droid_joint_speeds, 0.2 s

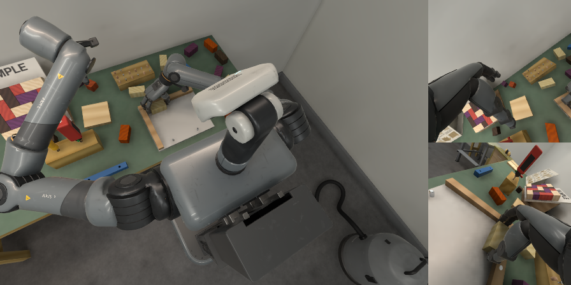R joints 38 29 -44 100 70 -70 -35, 516 25 42, 0 4 -100, 0 100 4, 74, tips 17 2 124, 28 93 125, 6 93 125, -14 42 56. L joints 46 65 -21 124 60 -97 52, 564 224 332, 0 0 -100, -100 0 0, 96, tips 17 13 122, 29 -106 123, 6 -107 125, -13 -41 67. Torso joints 663. Base. Camera -43 147 905, 30 -28 -91, -49 -87 10

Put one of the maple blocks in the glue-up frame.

[0.01, -0.02, -0.01, 0.07, -0.03, 0.00, 0.08, 0.20, 0.000, 0.000, 0.000, 0.000, 0.000, 0.000, 0.000, 0.000, 0.000, -0.001, -0.005, 0.018, 0.00, 0.00, 0.00, 0.00, 0.00, 0.00, 0.00, 0.00, 0.000, 0.000, 0.000, 0.000, 0.000, 0.000, 0.000, 0.000, 0.000, 0.000, 0.000, 0.000, 0.000, 0.000, 0.000, 0.00]
